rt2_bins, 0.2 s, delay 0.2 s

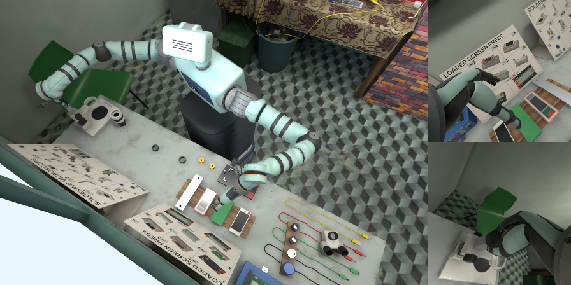R 623 -441 239, 0 0 -100, -10 -100 0, 27, tips 13 19 105, 18 60 106, 3 58 105. L 404 435 229, 5 -31 -95, -99 -10 -2, 81, tips 13 10 103, 18 -89 104, 3 -90 105. Base. Camera 558 625 1159, -29 -37 -89, -72 69 -5

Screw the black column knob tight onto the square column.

0 128 129 127 128 127 175 162 128 125 128 128 130 128 128 130 128 128 128 128 128 128 128 0 128 128 128 128 128 128 128 128 128 128 128 128
